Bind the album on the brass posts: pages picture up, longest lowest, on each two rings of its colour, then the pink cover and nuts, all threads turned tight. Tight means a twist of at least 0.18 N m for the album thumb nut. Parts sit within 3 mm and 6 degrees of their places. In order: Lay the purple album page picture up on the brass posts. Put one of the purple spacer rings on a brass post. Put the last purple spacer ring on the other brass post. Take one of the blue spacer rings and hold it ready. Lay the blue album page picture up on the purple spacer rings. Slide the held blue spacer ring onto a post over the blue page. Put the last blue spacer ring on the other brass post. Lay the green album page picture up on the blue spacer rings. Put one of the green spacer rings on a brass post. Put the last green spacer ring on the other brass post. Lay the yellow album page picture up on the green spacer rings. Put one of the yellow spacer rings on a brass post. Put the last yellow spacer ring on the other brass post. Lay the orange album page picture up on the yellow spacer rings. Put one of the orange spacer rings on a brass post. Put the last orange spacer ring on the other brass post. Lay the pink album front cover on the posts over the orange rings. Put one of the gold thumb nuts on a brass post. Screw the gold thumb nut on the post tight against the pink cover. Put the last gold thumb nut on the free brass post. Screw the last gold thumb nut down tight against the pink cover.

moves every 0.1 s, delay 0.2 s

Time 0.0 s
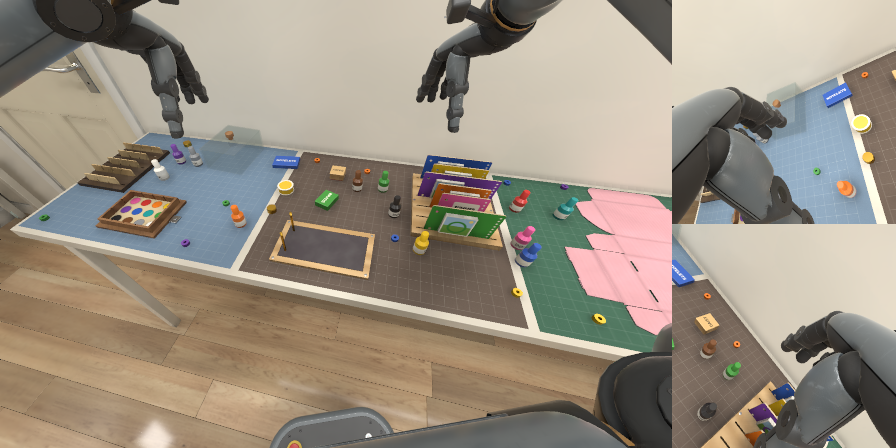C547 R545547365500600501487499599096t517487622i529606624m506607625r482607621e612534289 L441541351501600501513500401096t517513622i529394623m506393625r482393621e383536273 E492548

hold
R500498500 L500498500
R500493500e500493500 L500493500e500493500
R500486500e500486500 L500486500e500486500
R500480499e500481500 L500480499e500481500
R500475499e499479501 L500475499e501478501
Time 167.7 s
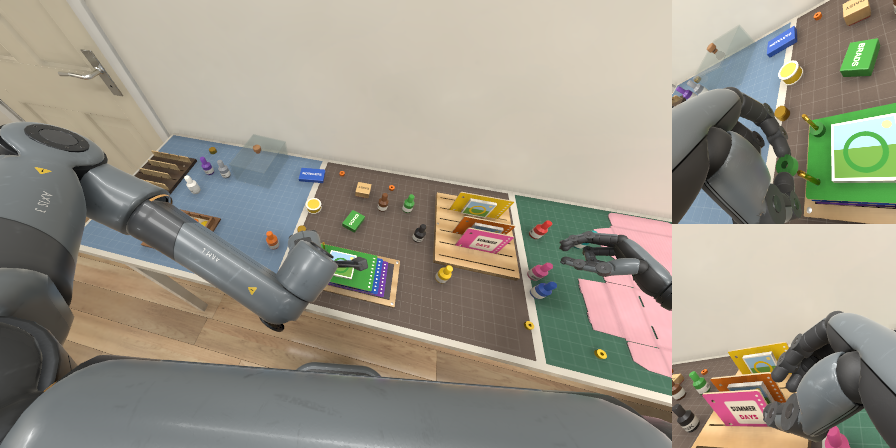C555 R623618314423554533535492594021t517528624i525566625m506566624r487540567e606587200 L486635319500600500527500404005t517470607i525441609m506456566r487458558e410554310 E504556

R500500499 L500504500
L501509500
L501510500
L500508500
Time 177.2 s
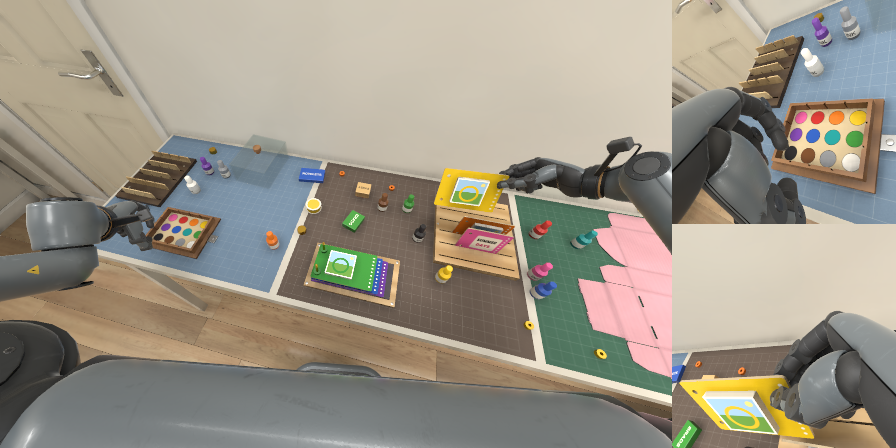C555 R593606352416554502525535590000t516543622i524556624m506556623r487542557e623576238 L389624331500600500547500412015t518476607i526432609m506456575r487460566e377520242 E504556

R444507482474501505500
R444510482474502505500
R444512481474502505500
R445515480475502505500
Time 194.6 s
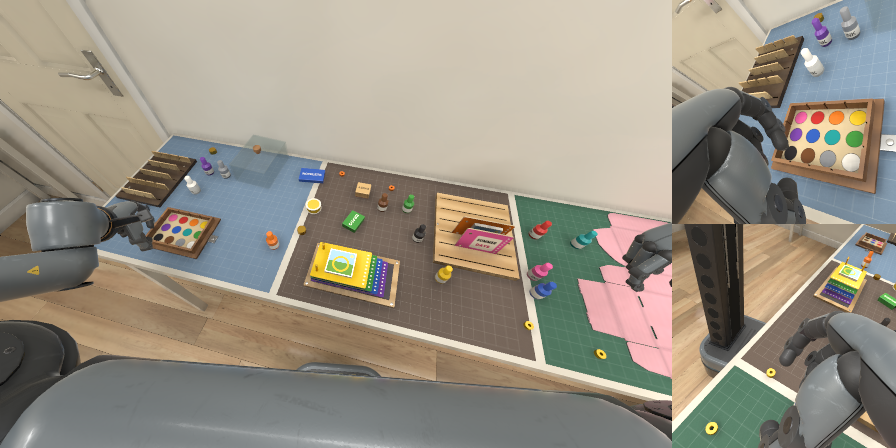C555 R645611293507590457401510505032t517512613i527579613m506543575r487541566e628541243 L389624331500600500547500412015t518476607i526432609m506456575r487460566e377520241 E504556

R503533484t501505498i500495498m500500499r500500499
R502532485t500499500i500497500m500501500r500499500
R502531485t500502500
R503530486m500500501r500500501
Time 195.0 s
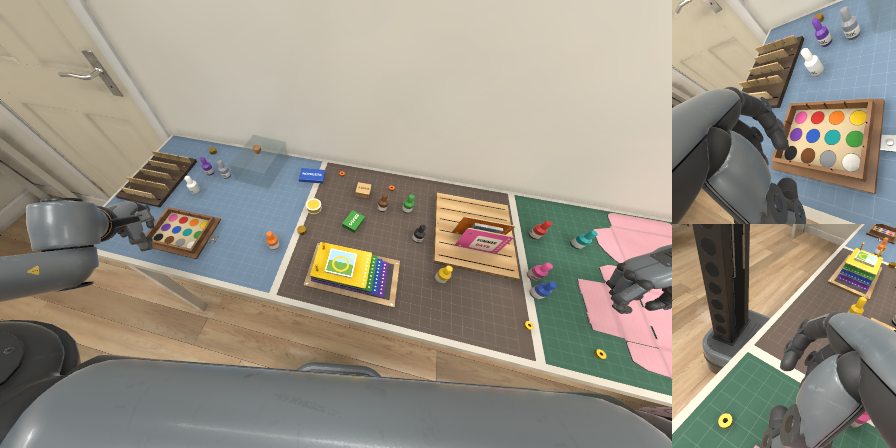C555 R646625285507590457401510505019t517522608i526572609m506543575r487541566e628545241 L389624331500600500547500412015t518476607i526432609m506456575r487460566e377520242 E504556

R503530486t500505499i499494498m500500499r500500499
R502529486t501511497i499488495m500500497r500500497e500513500
R502528486t500501500i500499500m500499500r500501500e500511502
R502525489t500497501i501505502m500500501r500500501
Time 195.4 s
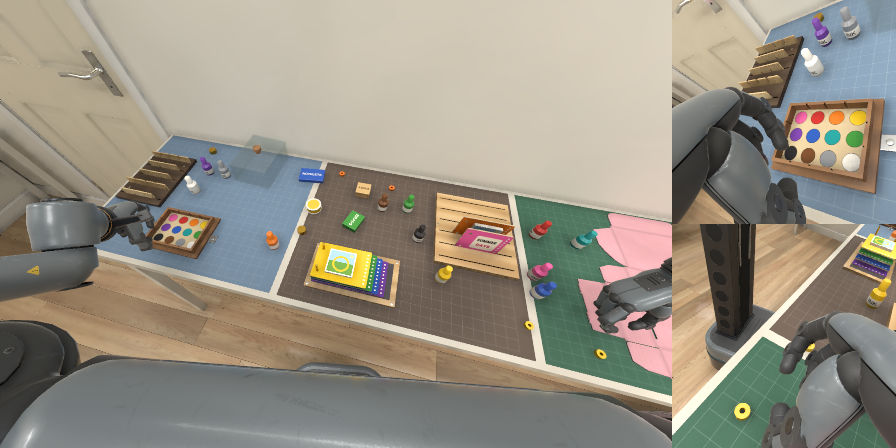C555 R647639279506590457401509505015t517524607i526567609m506544575r487540567e628551240 L389624331500600500547500412015t518476607i526432609m506456575r487460566e377520241 E504556

R502520490r500500502
R501512494
R500504498
hold
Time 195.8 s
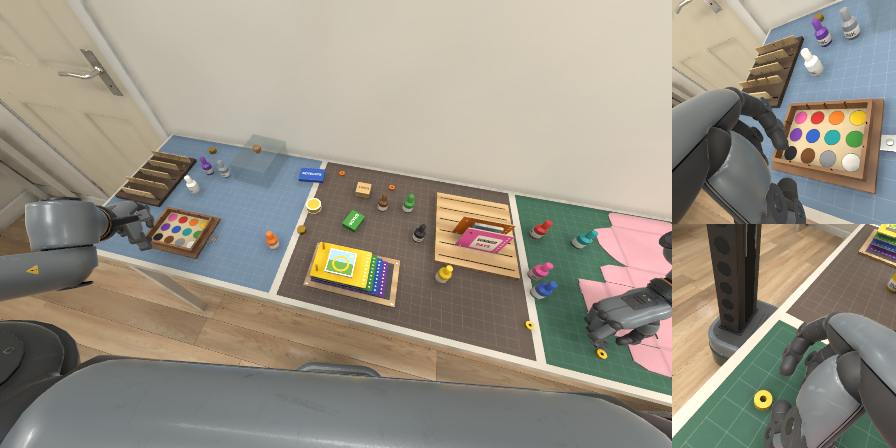C555 R648649274506590457401509505013t518525607i526567609m506544575r487540566e628555240 L389624331500600500547500412015t518476607i526432609m506456575r487460566e377520241 E504556

hold
R501506497
R501513494
R501515493499500500500
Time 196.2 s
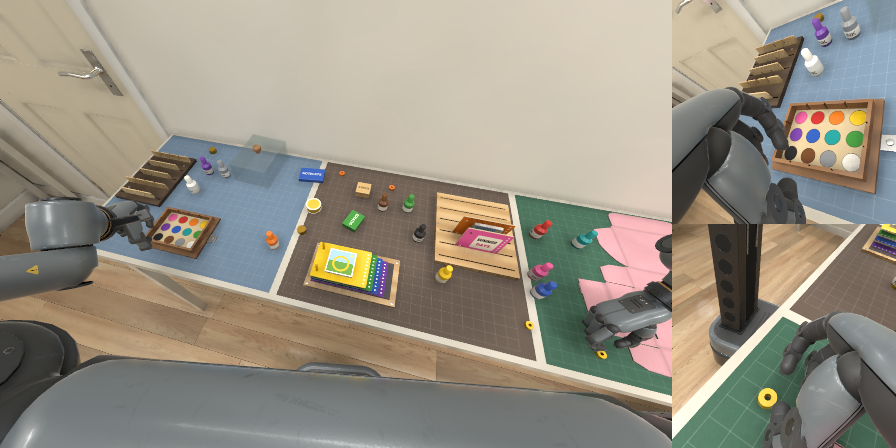C555 R648650273507590457401510504015t518524607i526568609m506544575r487540567e628556240 L389624331500600500547500412015t518476607i526432609m506456575r487460566e377520241 E504556

R501514495
R501511496
R500508497
R500504498
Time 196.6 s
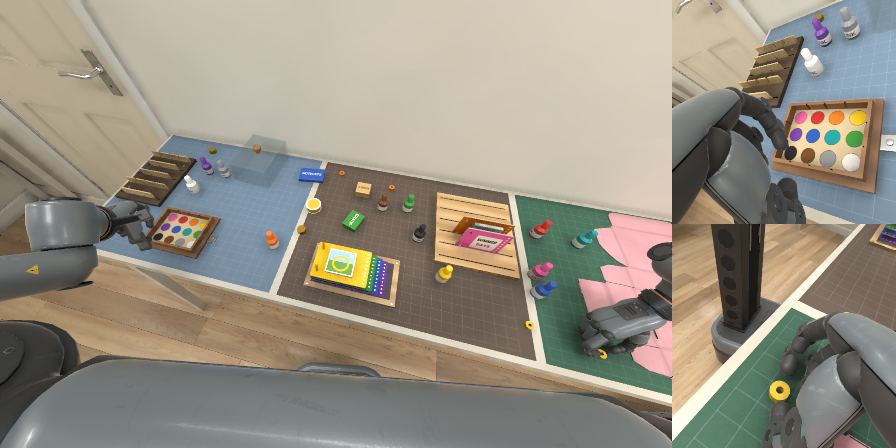C555 R649656271507590456401509504015t518524607i526568609m506544575r487540567e627560240 L389624331500600500547500412015t518476607i526432609m506456575r487460566e377520241 E504556

Ri500501501
hold
Rt500503500i500498501
Rt500505500i500496501
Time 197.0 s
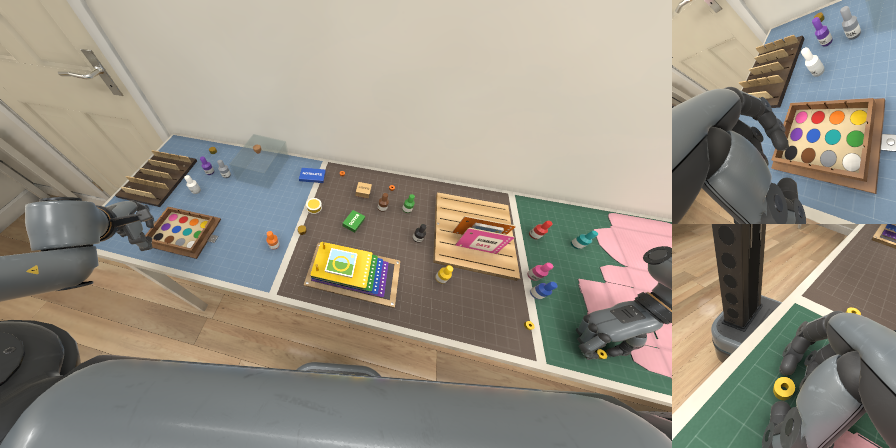C555 R649658270507590456401510504015t518524607i526567608m506544575r487540567e627561240 L389624331500600500547500412015t518476607i526432609m506456575r487460566e378520241 E504556

hold
Ri499496500
R502503499t499502500i499495500
hold
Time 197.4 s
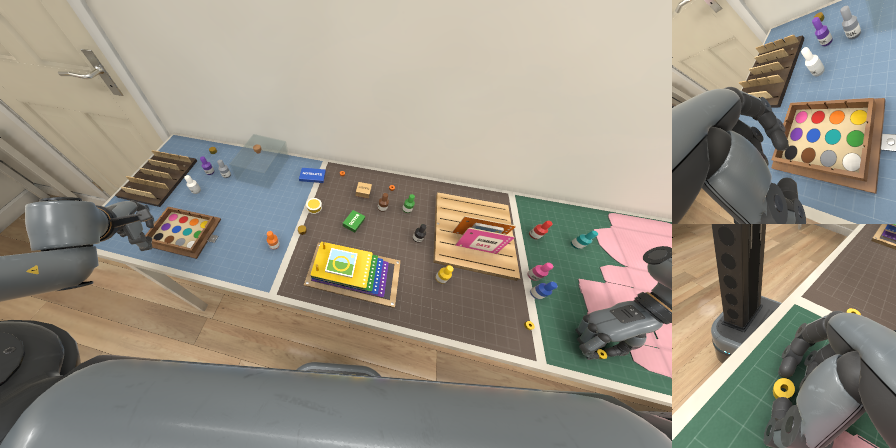C555 R649658270507590456401509504009t518529607i526565609m506544575r487540567e627561240 L389624331500600500547500412015t518476607i526432609m506456575r487460566e378520241 E504556

Rt500502501i500496501
Rt500498500i500500501
R500503500t500500499i500498499m500500499r500500498
Rt500501499m500500497r500500497
